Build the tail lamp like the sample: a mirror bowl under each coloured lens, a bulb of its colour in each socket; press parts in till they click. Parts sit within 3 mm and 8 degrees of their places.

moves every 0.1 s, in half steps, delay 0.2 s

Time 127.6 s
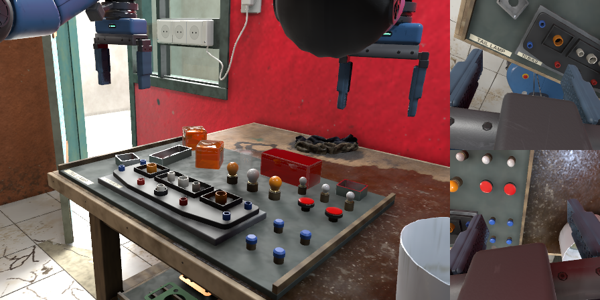C518 R562529401500600500590500457094e523492334 L448529449500600500590500457094e418496379

hold
B501502499
B505506497
B510511493
B515516490
B520522487
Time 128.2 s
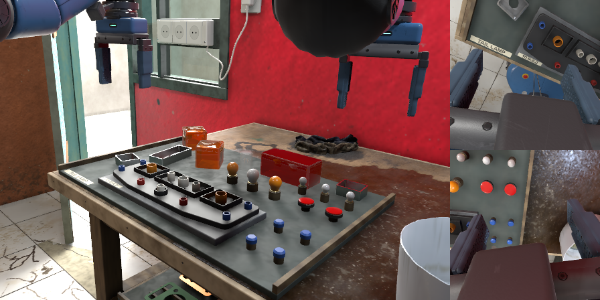C518 R562529401500600500590500456094e523492335 L449528450500600500590500456094e418496381

B524526484
L498502504 B527529482
B529532480
B531534479
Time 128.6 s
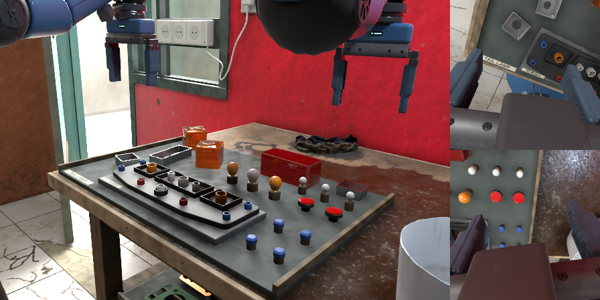C518 R561529409500600500588500452094e520492343 L451529463500600500588500452094e417496393

B532534478
B532534478
R500500500 B531534479
B529532480
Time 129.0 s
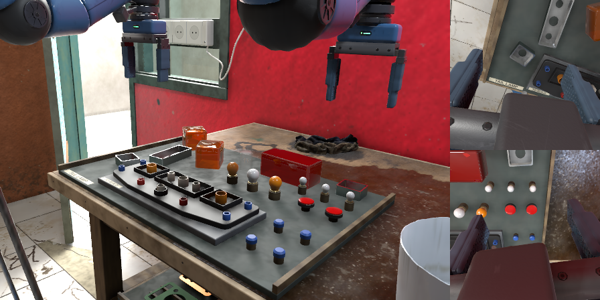C518 R561529418500600500585500447094e516492356 L454529479500600500585500447094e417495412

B527530481
B524527483
B521523486
B516517489
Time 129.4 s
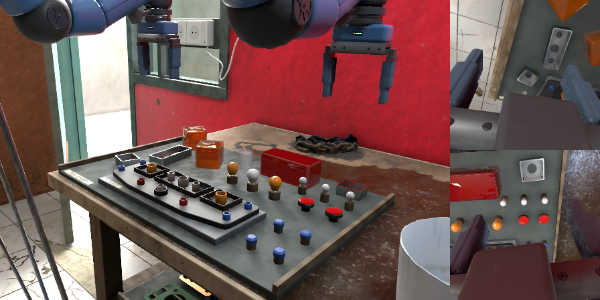C518 R562529430500600500581500442094e513492369 L459529497500600500581500442094e418495432

B512513492
B507508495
hold
hold
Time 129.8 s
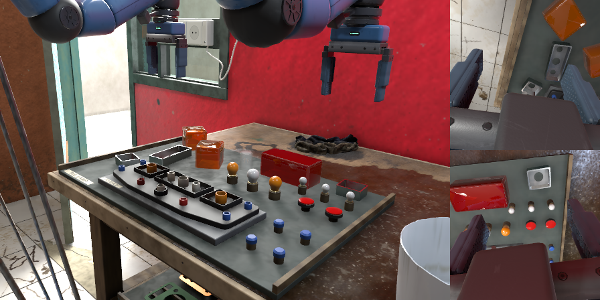C518 R563529435500600500579500439094e512492377 L462529506500600500579500439094e418495443

R504498484500502500470
R508504475
R511534472500502500500
R512566470500502500500
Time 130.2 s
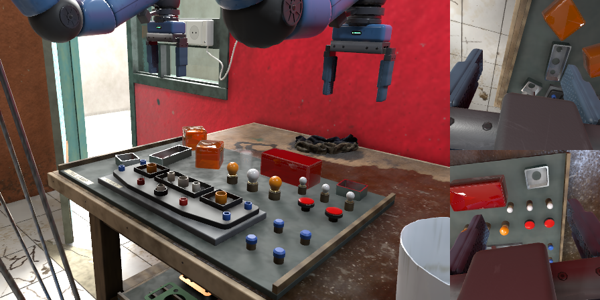C518 R563529433500600500579500438092e512492377 L462529505500600500579500439094e419495444

R510586476500502500500
R507596483
R504598491
R500594494
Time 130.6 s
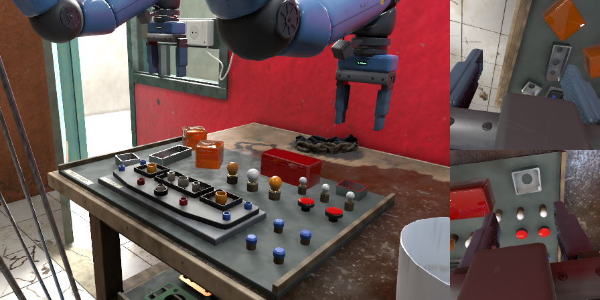C518 R566544428500600500578500437064e510496372 L462529506500600500579500439094e419496444

R501578498
R500562500
R500542500
R500526500
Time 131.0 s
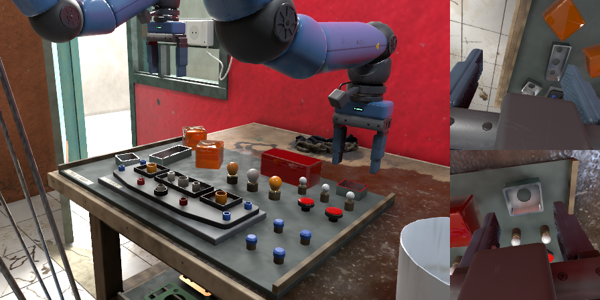C518 R566564426500600500578500437064e510497370 L462529506500600500579500439094e419495444

R500510500
hold
hold
hold
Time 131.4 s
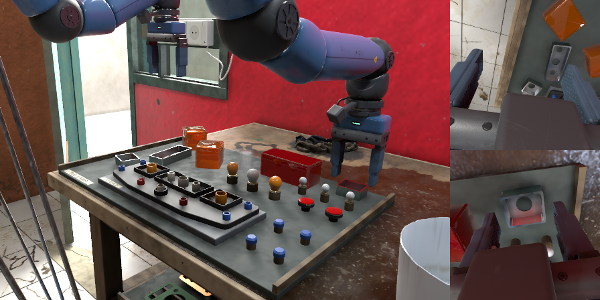C518 R566569426500600500578500437064e510496371 L462529506500600500579500439094e419495444

R500512500500502500500
R499522502
R499522502
R500516500
R500508500
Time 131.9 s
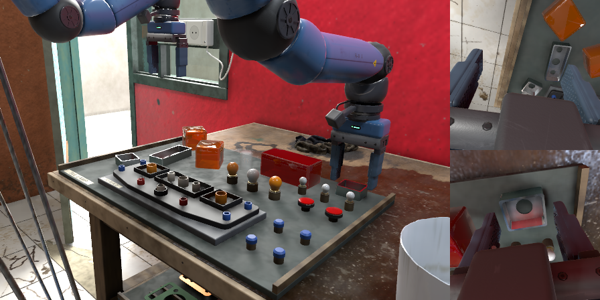C518 R566571426500600500577500437064e511496372 L462529506500600500579500439094e419495444

R500502500
hold
R498500499500500500481
hold
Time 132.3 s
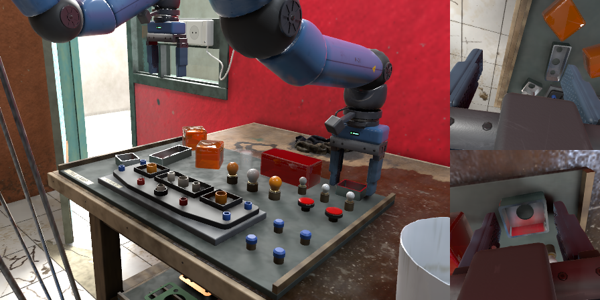C518 R566574427500600500577500437064e511495372 L462529506500600500579500439094e419495444

hold
R500498500
hold
hold
R500498500
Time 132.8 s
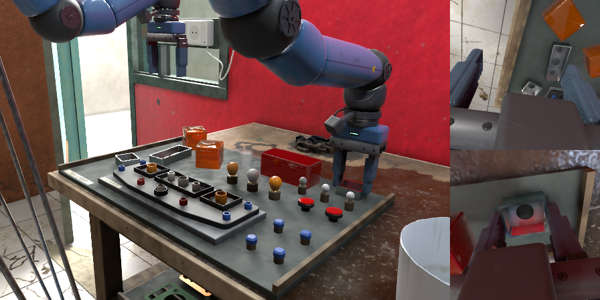C518 R566574427500600500577500437049e511496372 L462529506500600500579500439094e419495444

R498486499500500500494
R493472497
R472456489500502500500
R450444480
R427452473
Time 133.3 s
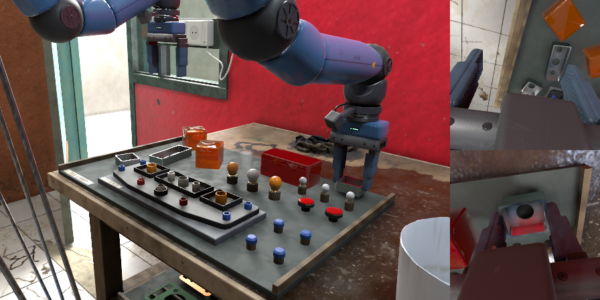C518 R565571426500600500577500437049e510497371 L462529506500600500579500439094e419495444

R412466466500502500500
R405480463
R403488463499502502500
R403496463
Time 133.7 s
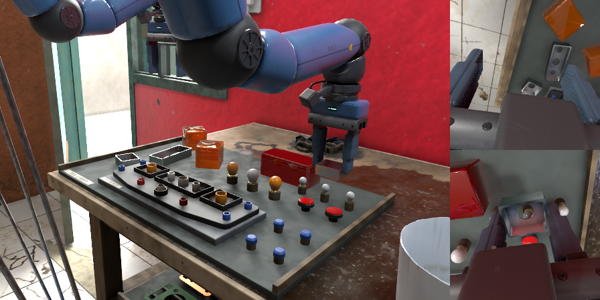C518 R553561422501600500577500436049e497505361 L462529506500600500579500439094e419495444

R403500463499502502500
R403502463499504502500
R401500462
R404500465500502500500
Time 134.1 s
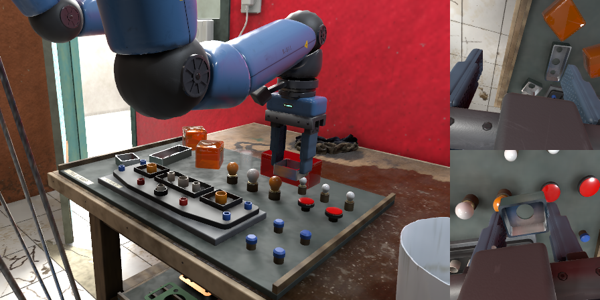C518 R530559413500600500575500434049e483511348 L462529506500600500579500439094e419495444

R410502468
R425508472
R444512477499502502500
R468516487
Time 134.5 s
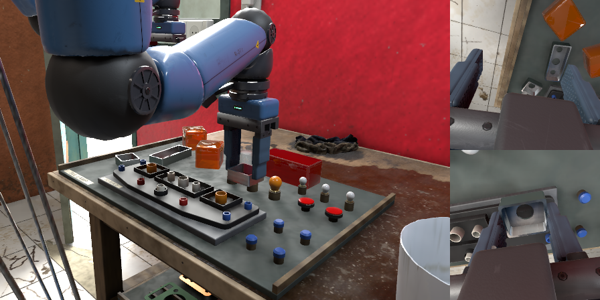C518 R511559406501600500574499433049e473512334 L462529506500600500579500439094e419495444

R487518495
hold
R500504500
hold
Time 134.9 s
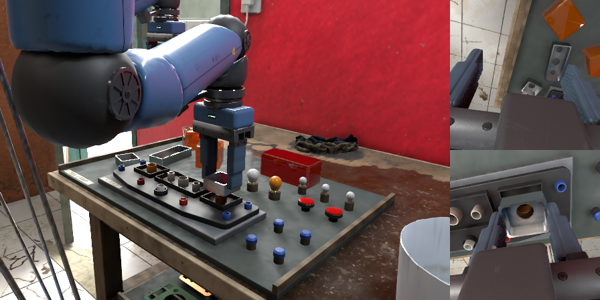C518 R501562402500600500574500432049e471512328 L462529506500600500579500439094e419495444

R500500500
hold
hold
R499502502
R498506504
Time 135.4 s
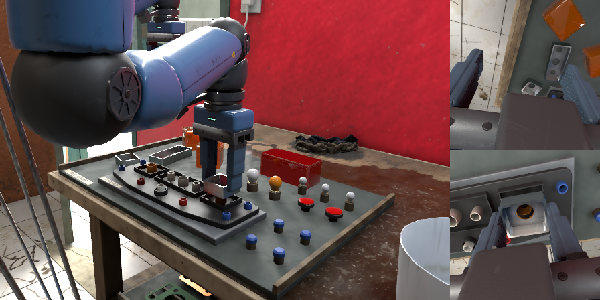C518 R501563402500600500574500432049e471512328 L462529506500600500579500439094e419495444

R499510502
R500512500
R500516500
R500516500
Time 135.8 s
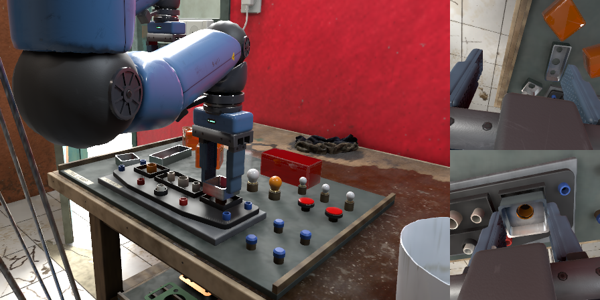C518 R500564402500600500574500432049e471512328 L462529506500600500579500439094e419495444

R500512500
R500510500
hold
hold
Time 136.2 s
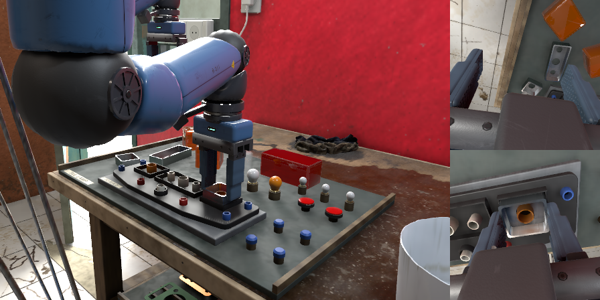C518 R500568402500600500574500432049e471512328 L462529506500600500579500439094e419495444

hold
R500500500500500500510 L487508499
R500498500500500500508 L469518496
R500486500 L442526494
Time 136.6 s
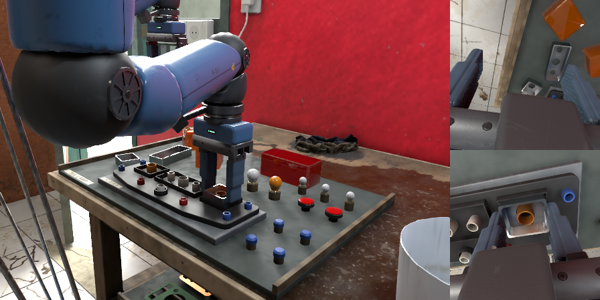C518 R500568402500600500574500432049e471512328 L462529506500600500579500439094e419495444

R497474501500500500508 L420530495
R490472509 L406530492
R478476523500502500500 L398528491
R458484545500506500500 L396526490
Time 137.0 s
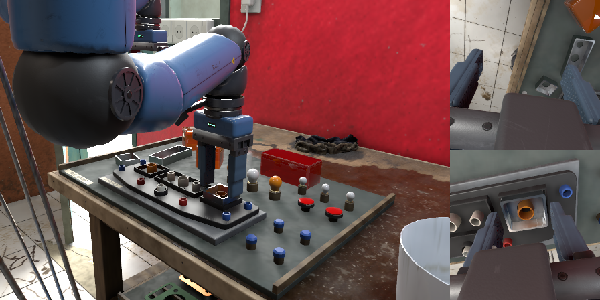C518 R500565403500600500574500432057e471512328 L448535505500600500579500439094e411500440

R439494564500510500500 L398522491
R429498573500510500500 L397518493
R428498576500510500500 L397516493
R427500578502510501500 L400512492
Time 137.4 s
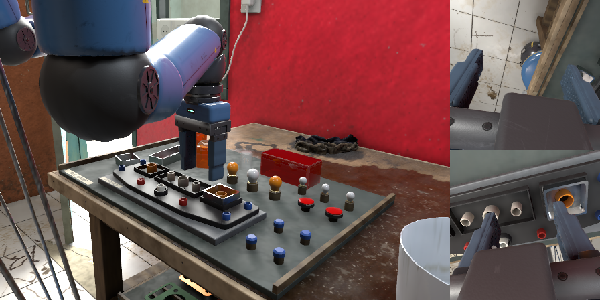C518 R490562414500600500570499428064e474512334 L425540503501600500579500439094e400506432

R425500578502510501500 L402508491
R425500578501510503500 L411506492
R425500578499510502500 L421506492
R427500578500510500500 L446504495
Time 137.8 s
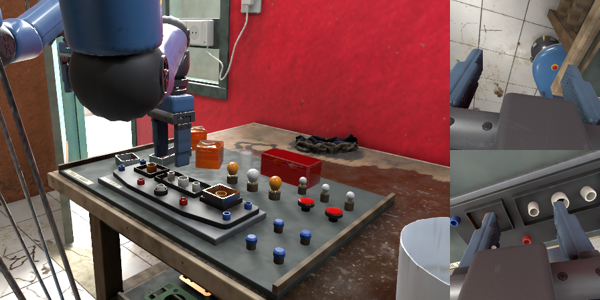C518 R473562431501600500564499423064e474511349 L403543501501600500579500439094e393508426

R427502578502510501500 L470504499
R429506575502510501500 L489510500
R432510572502510501500 L498516499
R443516561502508501500
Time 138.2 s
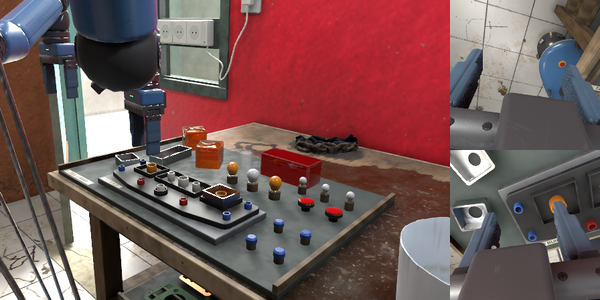C518 R457563448501600500558499419064e469506367 L393544500500600500579500439094e389509424

R458520545501506503500 L500502500
R477522525
R490520509
hold
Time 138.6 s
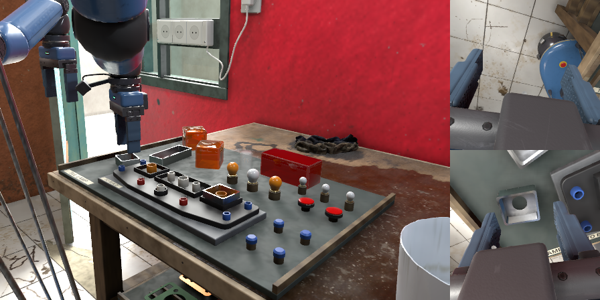C518 R445567460500600500553500415064e463498382 L393546500500600500579500439094e389509423

hold
hold
hold
hold
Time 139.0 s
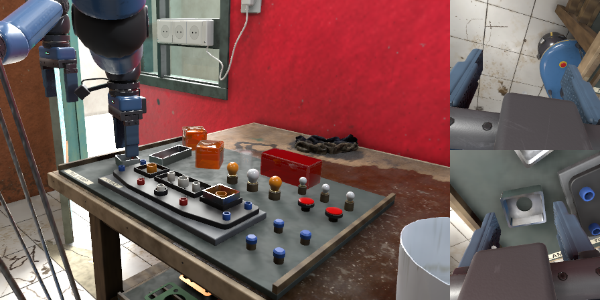C518 R445569460500600500553500415064e463497383 L393546500500600500579500439094e389509423

hold
hold
R502500501 L502498501
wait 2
L500500500
hold
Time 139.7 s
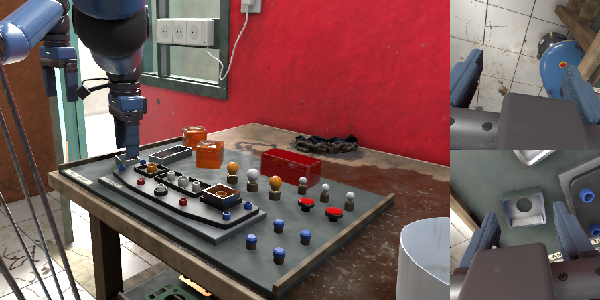C518 R445569461500600500553500415064e463497384 L393546500500600500579500439094e389509423

R500502500
R497510501
R497520501
R497522501
R498516499
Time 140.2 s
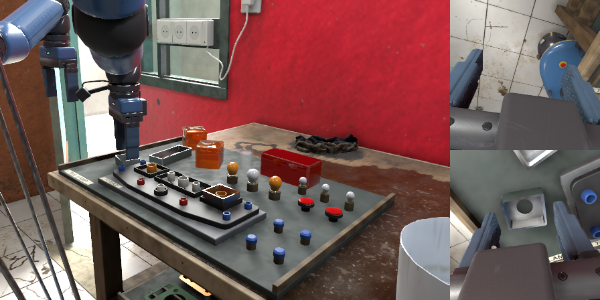C518 R445570461500600500553500415064e463497384 L393546500500600500579500439094e389509423

R500508500
hold
R500500500
R500500500500500500481
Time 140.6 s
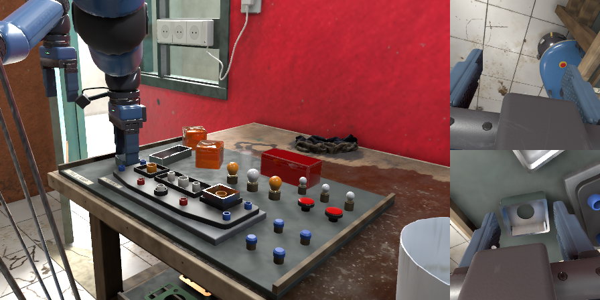C518 R445574461500600500553500415064e462496385 L393546500500600500579500439094e389509423

hold
hold
hold
hold
hold
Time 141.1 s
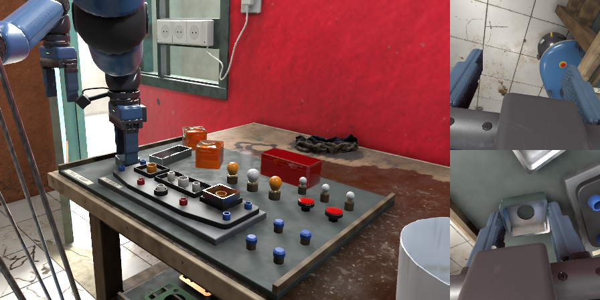C518 R445574461500600500553500415050e462496385 L393546500500600500579500439094e389509423

R499498497
R501488498500500500494
R504474495
R514458482500496500500
R525448465500490500500
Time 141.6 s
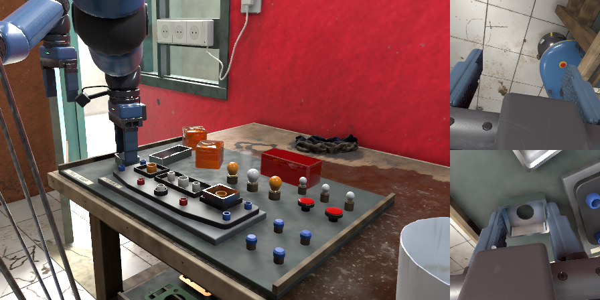C518 R445572461500600500553500415049e462497384 L393546500500600500579500439094e389509423

R541454447498484499500
R552466435498480499500
R556480430500478500500
R554492431500478500500
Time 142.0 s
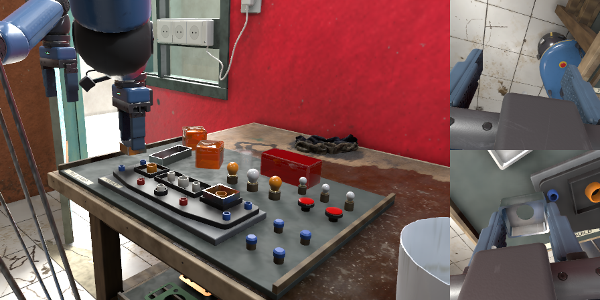C518 R452562452500600500561500421049e466502375 L393546500500600500579500439094e389509423

R543502442499482497500
R533508457499488497500
R519514475498492499500
R508516490
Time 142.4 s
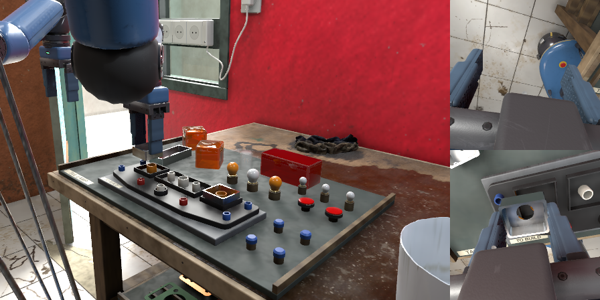C518 R461560440500600501571501430049e471508360 L393546500500600500579500439094e389509423

hold
hold
hold
R500502500
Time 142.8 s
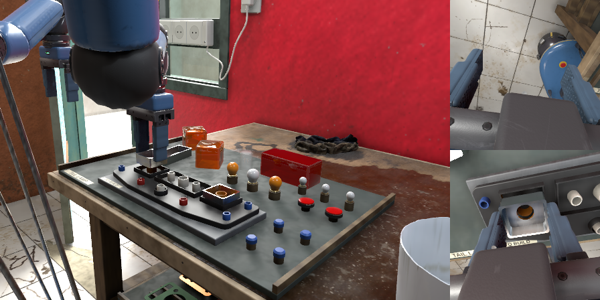C518 R464563436500600500574500432049e472509357 L393546500500600500579500439094e389509423

R500506500
R500510500
R500514500
R500516500
R500516500
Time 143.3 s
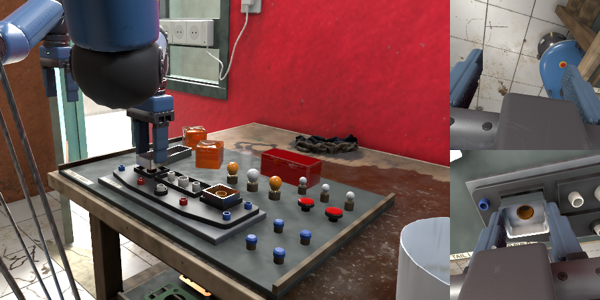C518 R464564436500600500573500432049e472509357 L393546500500600500579500439094e389509423

R500512500
R500508500
R500504500
hold
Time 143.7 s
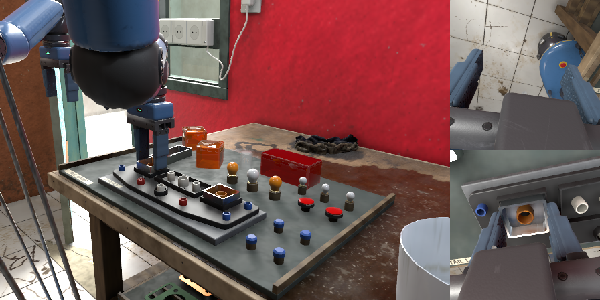C518 R464567436500600500573500432049e472509357 L393546500500600500579500439094e389509423

hold
R500502500500498500510
R500502500500498500508
hold
hold
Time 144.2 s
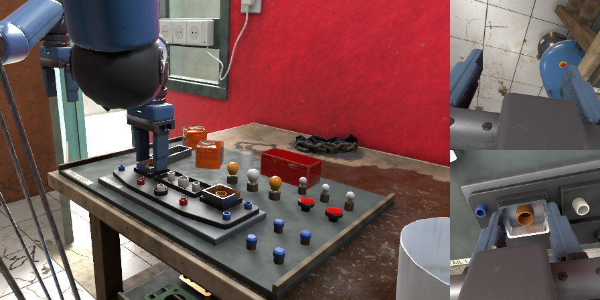C518 R464568436500600500574500433049e472509357 L393546500500600500579500439094e389509423

hold
hold
R498490499
R498478499
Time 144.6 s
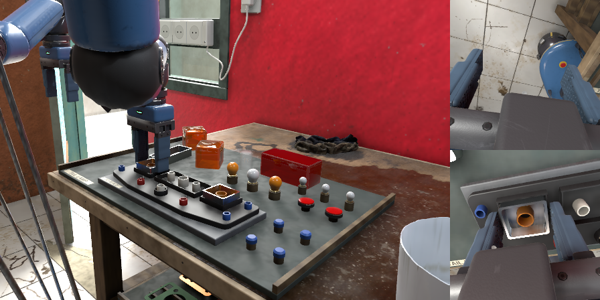C518 R464569436500600500574500433057e472509357 L393546500500600500579500439094e389509423

R502472512
R505476535500496500500
R509484564500492500500
R513492591500490500500
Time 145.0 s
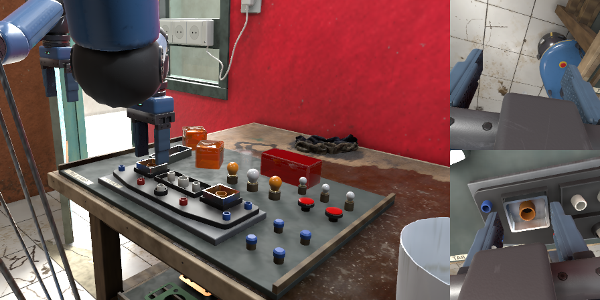C518 R464564438500600500574500433057e472509358 L393546500500600500579500439094e389509423

R514496605500488500500
R515502606500488500500
R514510594500488500500
R510520575503490499500
